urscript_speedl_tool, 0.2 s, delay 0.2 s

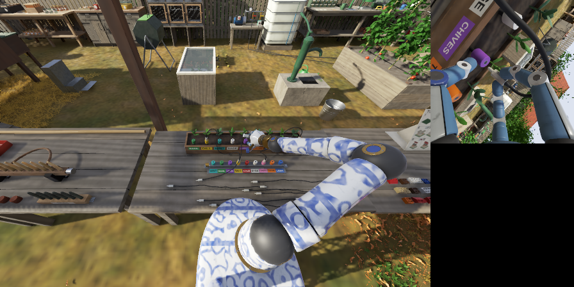R 202 667 602, -33 58 75, -22 -81 54, 35, tips 0 -53 147, 12 -3 142, -11 -2 141. Base. Head 0 51. Camera 826, 0 78 63, 100 0 0

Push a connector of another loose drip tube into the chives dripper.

speedl(in_tool([0.012, -0.014, 0.005, -0.05, 0.01, 0.01]), a=5)
rq_move(199)
set_thumb([0.000, 0.000, 0.000])
set_index([0.000, 0.000, 0.000])
set_middle([0.000, 0.000, 0.000])
set_base([0.000, 0.000, 0.00])
set_head([0.00, 0.00])
